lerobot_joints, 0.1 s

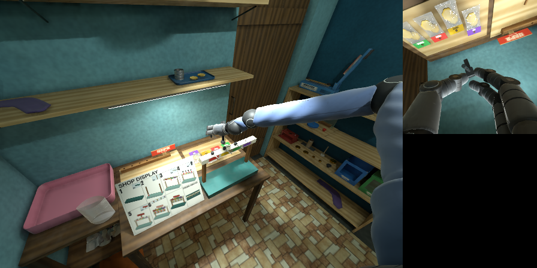R joints 100 52 -123 111 -18 -31 46, 912 -238 311, 75 25 -62, -6 95 31, 5, tips 0 -15 176, 15 18 178, -15 9 176. Torso joints 859. Base. Head -11 37. Camera 143 -24 908, 78 -14 -61, -18 -98 0
{"j1.pos": 100.1, "j2.pos": 52.1, "j3.pos": -123.2, "j4.pos": 110.7, "j5.pos": -17.8, "j6.pos": -30.9, "j7.pos": 45.8, "grip.pos": 3, "thumb_x.pos": 0.0, "thumb_y.pos": -14.6, "thumb_z.pos": 175.7, "index_x.pos": 15.2, "index_y.pos": 17.6, "index_z.pos": 178.4, "middle_x.pos": -15.2, "middle_y.pos": 8.7, "middle_z.pos": 175.7, "t1.pos": 859.2, "forward.pos": 0.0, "left.pos": 0.0, "turn_left.pos": 0.0, "pan.pos": -10.6, "tilt.pos": 37.5}

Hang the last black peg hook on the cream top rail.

{"j1.pos": 102.4, "j2.pos": 58.9, "j3.pos": -124.4, "j4.pos": 112.6, "j5.pos": -17.5, "j6.pos": -27.4, "j7.pos": 41.9, "grip.pos": 0, "thumb_x.pos": 0.0, "thumb_y.pos": -7.7, "thumb_z.pos": 172.9, "index_x.pos": 15.2, "index_y.pos": 7.3, "index_z.pos": 174.8, "middle_x.pos": -15.2, "middle_y.pos": 9.3, "middle_z.pos": 175.5, "t1.pos": 859.9, "forward.pos": 0.1, "left.pos": 0.0, "turn_left.pos": 0.0, "pan.pos": -10.6, "tilt.pos": 37.5}
